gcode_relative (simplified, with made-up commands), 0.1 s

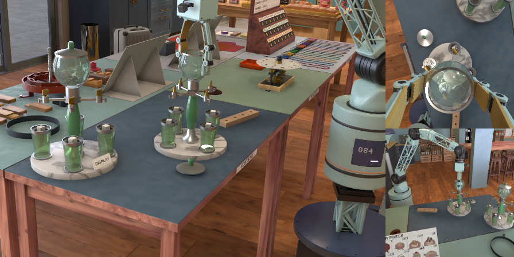R 467 -717 298, 0 0 -100, -67 -74 0, 106. Camera 2210 -547 738, -93 -9 -36, -11 99 5

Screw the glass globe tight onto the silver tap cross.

G91 G1 X0.0 Y0.0 Z0.0 A0.0 B0.0 C-8.9 S103.3
